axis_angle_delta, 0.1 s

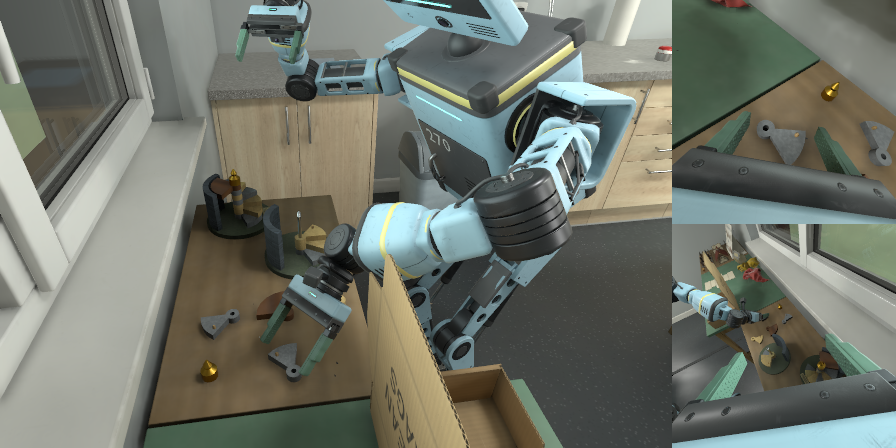R 488 -208 408, 46 67 -58, 82 -57 0, 110. L 628 277 37, 71 31 -63, 39 -92 -1, 89. Base. Camera 752 765 639, -34 -76 -56, -91 41 0

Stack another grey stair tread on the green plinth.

right position: 0.0 0.0 0.0
left position: 0.4 0.3 -1.5; rotation: -0.64 -0.75 0.16 0.3
